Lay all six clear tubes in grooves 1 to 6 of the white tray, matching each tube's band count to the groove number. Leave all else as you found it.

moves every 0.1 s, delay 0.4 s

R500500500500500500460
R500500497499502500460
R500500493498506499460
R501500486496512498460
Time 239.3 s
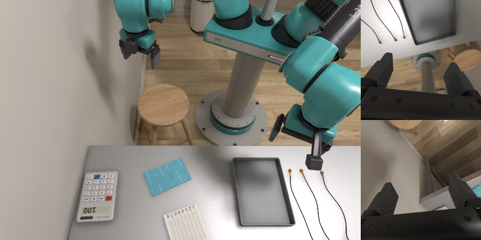C557 R469637399500600500590500456094 L572633320500600500411500545094

R502500479494517496460
R502501472492522495460
R502501468491526493460
R503502465490528492460
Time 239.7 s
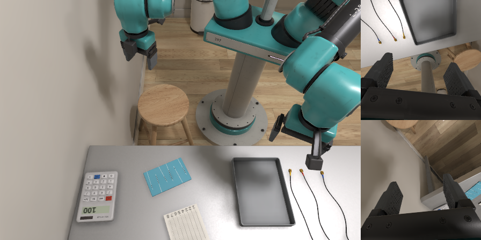C557 R469637397501600498587498450071 L572633320500600500411500545094

R503503464490528491500
R502503465491527489500
R502505465492527488500
R502506465492527487500
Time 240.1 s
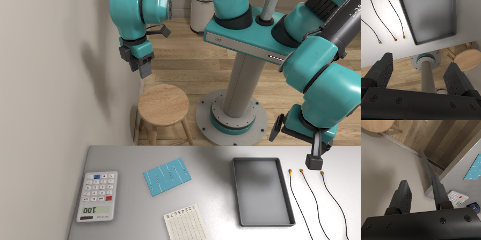C557 R470637384507599484563484424035 L572633320500600500411500545094

R503507465492526486500
R502509466493526484500
R502511465494525483500
R502512465494524483500
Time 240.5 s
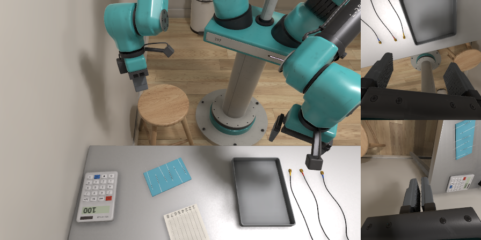C557 R471639369513594468523466409007 L572633320500600500411500545094

R502513466494524482500
R502515466494524480500
R502518465495523479500
R502519466496521479500
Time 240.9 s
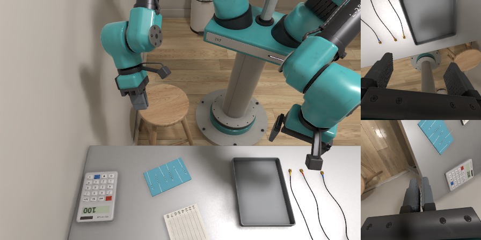C557 R472643353519586453478457412007 L572633320500600500411500545094

R502521466496521478500
R502522466496520478500
R502522469496517479500
R502521473496514481500
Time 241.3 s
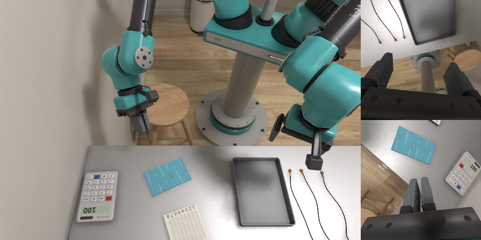C557 R473650338524576439437464431007 L572633320500600500411500545094

R501518478497511484500
R501513485498508488500
R501509491499505492500
R500504496
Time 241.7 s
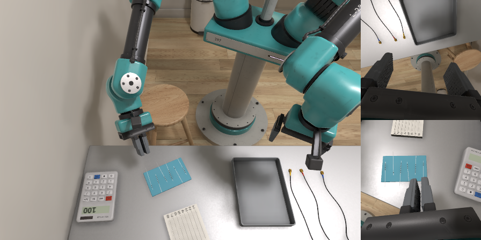C557 R474660324528564428412486454007 L572633320500600500411500545094

hold
R500500500500500500500
hold
hold
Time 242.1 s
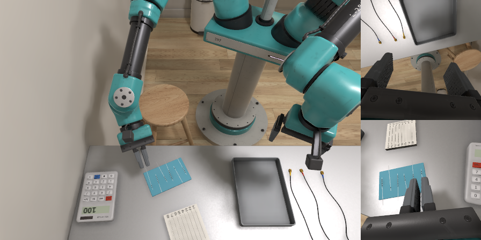C557 R475665318530558424407500463007 L572633320500600500411500545094

R502507497
R504517493
R505521492
R502516496
R500511500
R500506500
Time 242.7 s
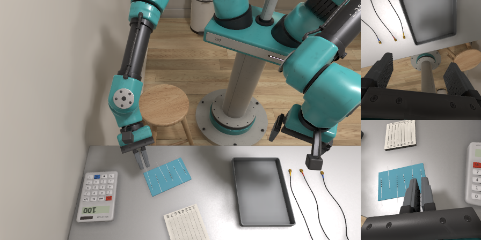C557 R475666317530558424407500464007 L572633320500600500411500545094

R500503500
R500502500
hold
hold
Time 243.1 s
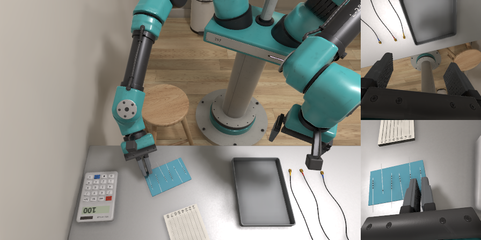C557 R476673316530558424407500464007 L572633320500600500411500545094

R501501500
hold
hold
R500500500
hold
hold
R500501500500500500497
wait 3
R503496497
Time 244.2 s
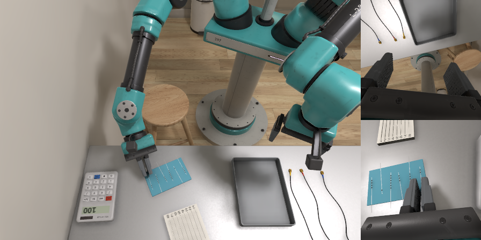C557 R476674316530558424407500464007 L572633320500600500411500545094

R509487491
R519483482
R529486472500501500500
R535492466
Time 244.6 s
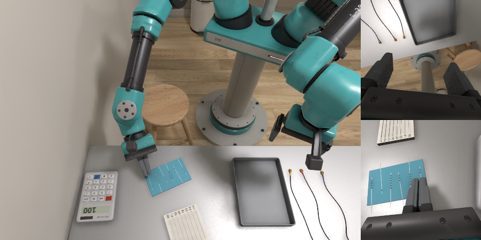C557 R476674316530557424407500464001 L572633320500600500411500545094

R537496464500501500500
R538497463500502500500
R537497464
R535500466
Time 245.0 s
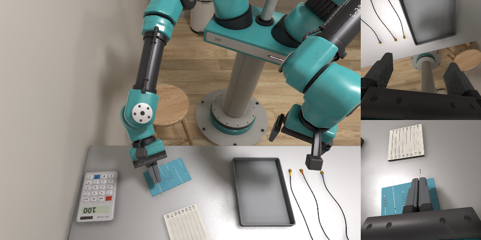C557 R486668306530558424407500464001 L572633320500600500411500545094

R533506468500501500500
R524510476
R514512486
R505509495
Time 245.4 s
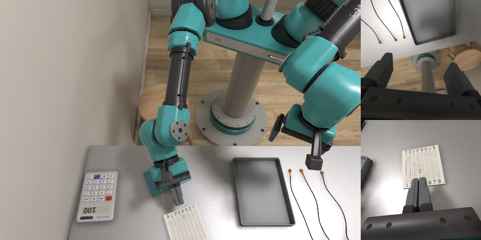C557 R502666290528558423406500465001 L572633320500600500411500545094

hold
hold
hold
R499503500499501500500
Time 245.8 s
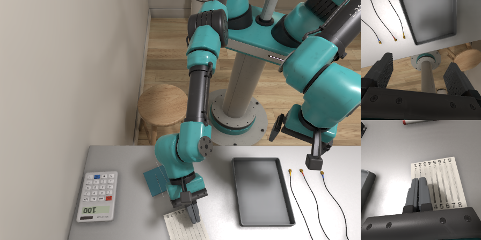C557 R511671282528558424406501466001 L572633320500600500411500545094

R499506500
hold
hold
R500500500
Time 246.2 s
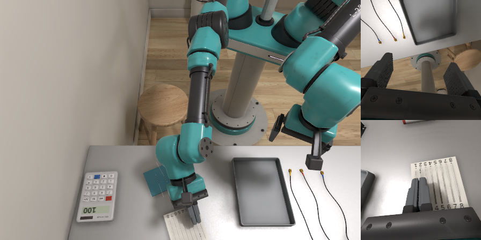C557 R511671282528558423406500466001 L572633320500600500411500545094

hold
hold
R500500500500500500508
hold
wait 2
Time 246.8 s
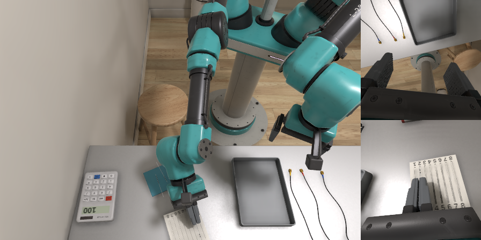C557 R511673282527557423406500467001 L572633320500600500411500545094

R499498501
R495491506
R489485512
R481486521499499500500
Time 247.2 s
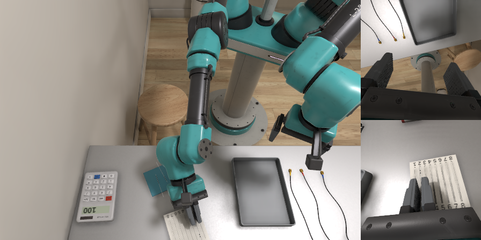C557 R511673282527557423406500467007 L572633320500600500411500545094

R475492528498498499500
R470495532497499499500
R471498532498499499500
R470499533498498499500
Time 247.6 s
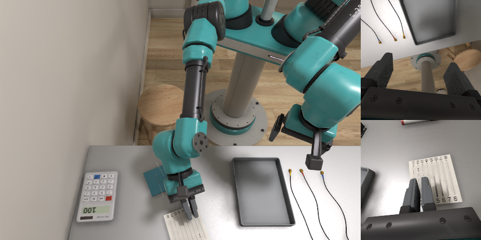C557 R508668285527557422406500467007 L572633320500600500411500545094

R471500532498498499500
R473505530498498498500
R477511526498499499500
R485513517499499499500
